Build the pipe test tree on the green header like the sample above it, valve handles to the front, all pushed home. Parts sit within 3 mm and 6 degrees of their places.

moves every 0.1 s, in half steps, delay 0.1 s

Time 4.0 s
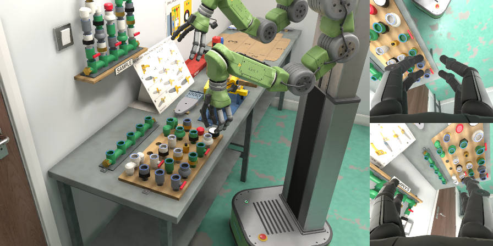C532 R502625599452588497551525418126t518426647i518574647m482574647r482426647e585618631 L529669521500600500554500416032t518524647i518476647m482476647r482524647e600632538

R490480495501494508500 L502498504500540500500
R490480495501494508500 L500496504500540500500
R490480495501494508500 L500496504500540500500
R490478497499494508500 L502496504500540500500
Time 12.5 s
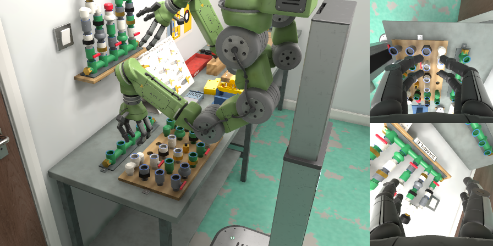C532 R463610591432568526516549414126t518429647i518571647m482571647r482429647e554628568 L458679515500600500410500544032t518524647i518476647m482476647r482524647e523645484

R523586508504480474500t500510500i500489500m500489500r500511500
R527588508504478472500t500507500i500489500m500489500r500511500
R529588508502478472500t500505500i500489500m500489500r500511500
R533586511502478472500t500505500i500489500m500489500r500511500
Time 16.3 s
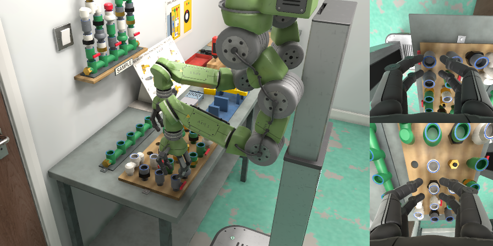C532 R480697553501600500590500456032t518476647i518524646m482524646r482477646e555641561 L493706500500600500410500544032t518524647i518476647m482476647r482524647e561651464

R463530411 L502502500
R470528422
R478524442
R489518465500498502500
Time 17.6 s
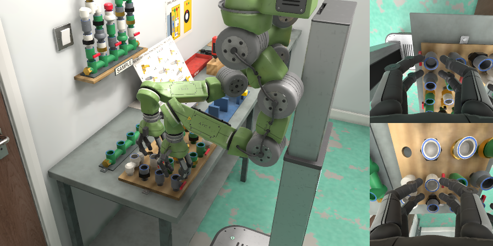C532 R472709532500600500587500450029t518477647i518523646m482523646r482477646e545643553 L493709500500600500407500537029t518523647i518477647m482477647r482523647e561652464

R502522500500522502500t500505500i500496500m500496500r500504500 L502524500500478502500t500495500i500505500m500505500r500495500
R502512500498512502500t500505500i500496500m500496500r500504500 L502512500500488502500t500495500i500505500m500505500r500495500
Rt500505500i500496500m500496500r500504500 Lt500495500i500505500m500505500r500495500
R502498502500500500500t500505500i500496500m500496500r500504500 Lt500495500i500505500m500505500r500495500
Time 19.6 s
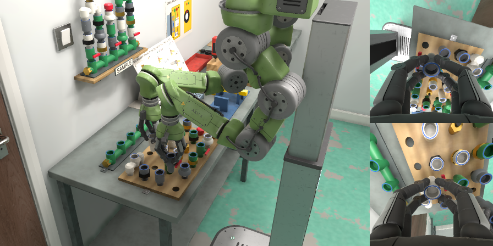C532 R469695548500600500579500438008t519491646i518514646m482516646r482488646e545639560 L486693511499600500403499524008t519512646i518487646m482486646r482514646e546648471

R484494611e487484535 L438500598
R484492609e483480537 L438500598e415502570
R486492609 L441500596502500500500
R486492607 L439502596
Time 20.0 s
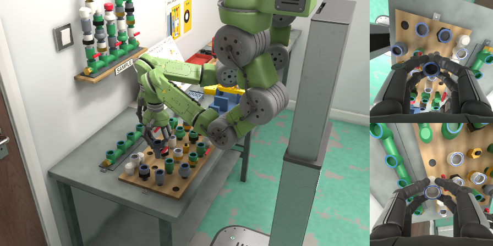C532 R465695571500600499579499438007t519491646i518514646m482516646r482488646e542636568 L473693532500600499403500524008t519512646i518487646m482486646r482514646e528648485

R484490609 L439500596
R484494609 L436500597
R486494607 L436502597
R486494599 L437502595
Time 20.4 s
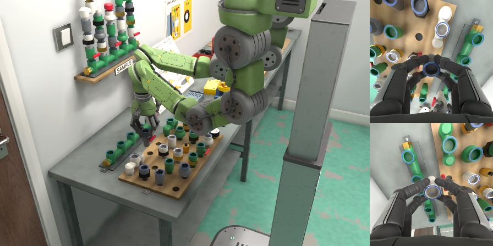C532 R462694594500600499579499439007t519491646i518514646m482516646r482488646e536632577 L460694552501600499403501524008t519512646i518487646m482486646r482514646e513643502

R490500585 L439500594
R493508560 L444500584
R497512536 L452502573
R499510514 L466508552
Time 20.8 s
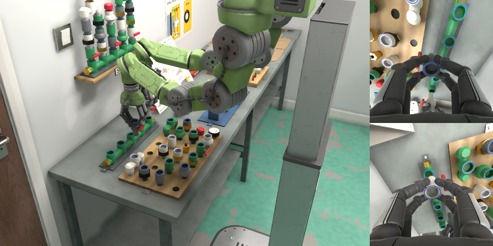C532 R460695610500600499579499439007t519491646i518514646m482516646r482488646e532630584 L448694571501600499403501524008t519512646i518487646m482486646r482514646e500634517

L477508532
R502500496 L489508513
L496504502
hold
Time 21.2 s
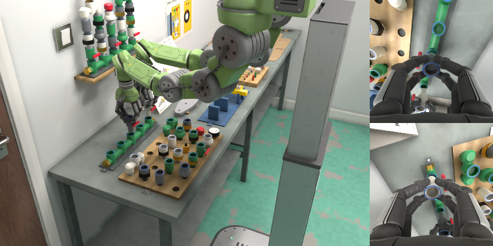C532 R459696611500600500579500438007t519491646i518514646m482516646r482488646e532630584 L443696577501600500403501524008t519512646i518487646m482486646r482514646e497630521

hold
hold
hold
hold
hold
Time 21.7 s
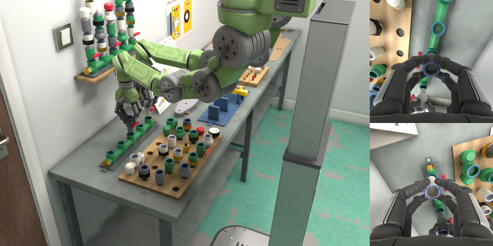C532 R459696611500600500579500438007t519491646i518514646m482516646r482488646e532630584 L443696577500600500403500524008t519512646i518487646m482486646r482514646e497631521

R502496496 L502498496
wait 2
Lt499492497r501484493
hold
R502502500500502500500t499513494i500479491m500479491r500520490 L500502496t499487494i501520491m501521490r501478489
R500508502t499516492i500476488m500476489r500524488 L500508496504502502500t499484493i501524489m501524488r501474487
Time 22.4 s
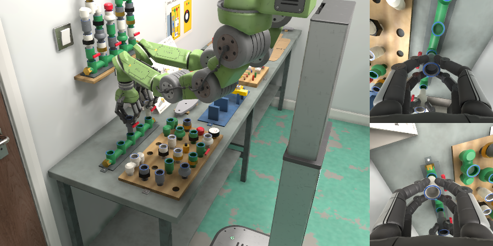C532 R459696611500600500579500438007t519491646i518514646m482516646r482488646e532630584 L443697577500600500403500524008t519511646i518488646m482487646r482513646e497631520

R500518502498502500500i500476488 L500518496t499484492i501524488
R500526500498502500500r500525487 L502528496504502502500i501524488m501525488r501474487
R502524498 L502534496i501524488
R502512498 L502534496i501524488r501475487
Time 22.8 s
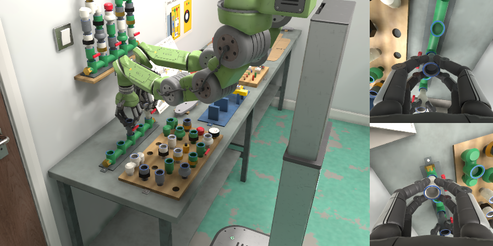C532 R459701611501600499578499437006t519491646i518513646m482515646r482488646e531631584 L443702576499600503403498525007t519510645i518488646m482487646r482513646e498633519

L500534498
L502542496
L502548496
L502548494
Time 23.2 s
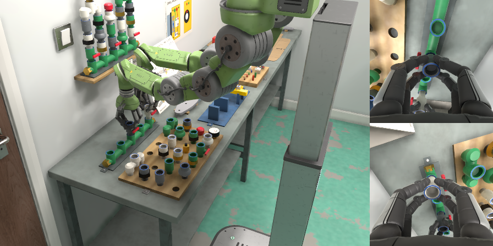C532 R460701611499600499578500437006t519491646i518513646m482515646r482488646e531631585 L443704577498600503403497526007t519509645i518487645m482487646r482512645e496632520

R496512504 L502534494
R496526504 L502512494
R498536502 L502502494
R500538500 L502498494
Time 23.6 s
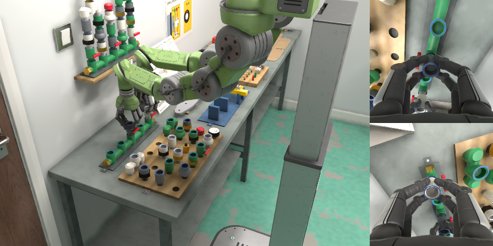C532 R459704611500600498578499437006t519493645i518515646m482517646r482490645e530632585 L443704577499600503403499525006t519509645i518487646m482486646r482512645e497633520

R504542500i500474488m500475489r500522489
R506542500
R506530500 L500500498498500500500
R506510500 Lt499484492i500522489m500522488
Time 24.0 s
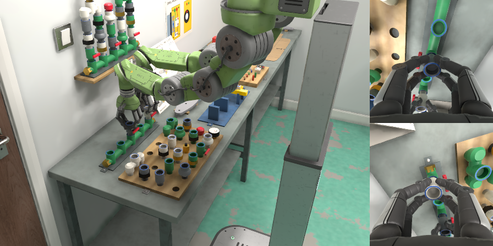C532 R459704612500600498578499437006t519494645i518516645m482517645r482490645e529631585 L443704577498600503403498525006t519511646i518489646m482488646r482514646e497633520

R504498498 L500498498
R504492498 L500496496
R504490498 L500494496
hold
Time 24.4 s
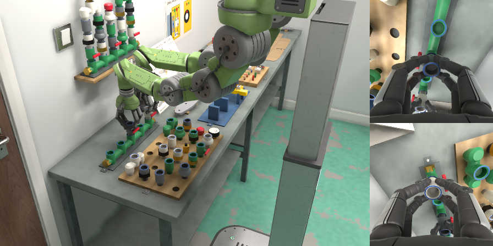C532 R459703611501600498578498437006t519493645i518515646m482516646r482489645e531632585 L443704577499600502403499525006t519510645i518488646m482487646r482513646e497633520

Rt499515492m500476489r500523488
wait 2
R502496500t499508496i500487495m500488495r500512494 L500496496t499492497i500512495m500513495r500487495
R502498500t499500500i500499500m500499500r500501500 L500498496t500499500i500501500m500501500r500499500
R502498500502500500500t500499500i500501500m500501500r500499500 Lt500501500i500499500m500499500r500501500
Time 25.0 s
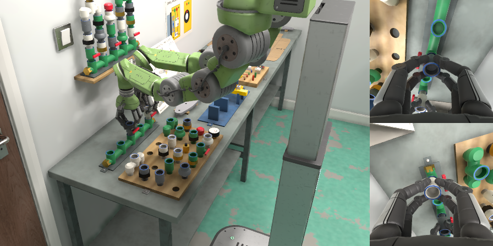C532 R459703611500600499578499437007t519492645i518515646m482516646r482489646e531632584 L443704577499600502403499525007t519511646i518488646m482487646r482513646e497633520

R502498500t500499500i500501500m500501500r500499500 Lt500501500i500499500m500499500r500501500
R502498500t500499500i500502500m500502500r500498500 L500498496t500502499i500498499m500498499r500502499
R502494500t500498500i500502500m500502500r500497500 L500494496t500502500i500498500m500497500r500502500
R502482500t499487500i500509500m500509500r500490500 L502484496t499510500i500490500m500491500r500509500
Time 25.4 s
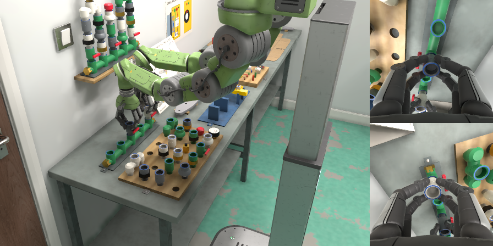C532 R459703611500600499578499437011t519490646i518517646m482519646r482487646e531632584 L443703577499600502403498525012t520513646i518485646m482484646r482516646e497633520

R504468498t499484500i500512500m500512500r500488500 L504468494t499511501i500489500m500490500r500510500
R511446493500496500500t499489500i500509500m500511499r500492500 L511446491500502500500t499508501i500492500m500491500r500507500
R523438482500492500500i500502500m500504500 L523436484500506500500i500497500m500497500r500502500
R549456462500490500500i500497500m500498500 L544452471500508500500m500501500
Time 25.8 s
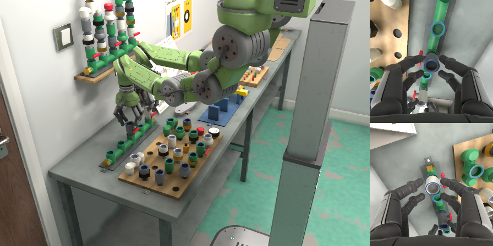C532 R460695611500600499579499438036t518475646i518528646m482530646r482476646e533631583 L444696576499600502403498526032t519524647i518475646m482474647r482525646e500633517

R575488441500488500500m500494500 L568480455498508498500
R589514431500488498500m500494500 L580504446498506498500
R592526429500490498500e587530458 L582516444498506498500e558548448
R590534429500490498500 L580524444498508498500
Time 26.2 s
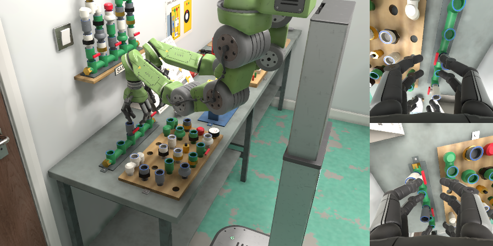C532 R474694600500600500583500445033t518475646i518525646m482525646r482476646e551637575 L457692567499600502405498531032t519524647i518475646m482476646r482524646e511642507

R587536432500488500500 L580526446498508498500
R579536440500488500500 L580526448498508498500
R566536449498490498500 L580526448498506500500
R545532463498490498500 L580526446498506500500
